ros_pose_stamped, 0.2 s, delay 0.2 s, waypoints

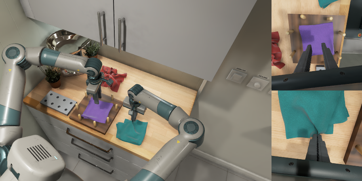R 596 -103 17, 0 0 -100, 0 100 0, 2. L 546 102 148, 0 0 -100, -98 -18 0, 30. Base. Camera 17 -306 1092, 57 20 -79, 41 -91 6
right_pose: {position: {x: 0.5962, y: -0.1034, z: 0.0168}, orientation: {x: 0.001, y: 1.000, z: 0.000, w: 0.001}}
right_gripper: {position: 0.0020}
left_pose: {position: {x: 0.5461, y: 0.1022, z: 0.1481}, orientation: {x: -0.768, y: 0.640, z: 0.001, w: 0.001}}
left_gripper: {position: 0.0302}
base: {forward: 0.0000, left: 0.0000, turn_left: 0.000}

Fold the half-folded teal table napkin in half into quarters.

right_pose: {position: {x: 0.5942, y: -0.1402, z: 0.0586}, orientation: {x: -0.004, y: 1.000, z: -0.001, w: 0.000}}
right_gripper: {position: 0.0040}
left_pose: {position: {x: 0.5458, y: 0.1020, z: 0.1482}, orientation: {x: -0.768, y: 0.640, z: 0.001, w: 0.001}}
base: {forward: 0.0000, left: -0.0002, turn_left: 0.000}
